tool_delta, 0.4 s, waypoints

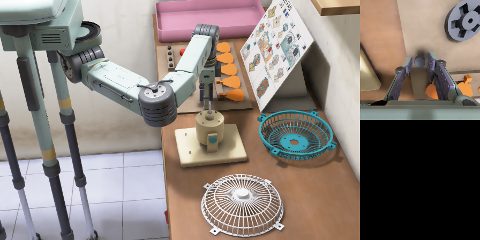R 57 1052 1542, -1 100 0, 2 0 100, 37. Base. Camera 1084, -2 59 81, 100 3 0

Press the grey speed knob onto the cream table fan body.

R500500501500500500463
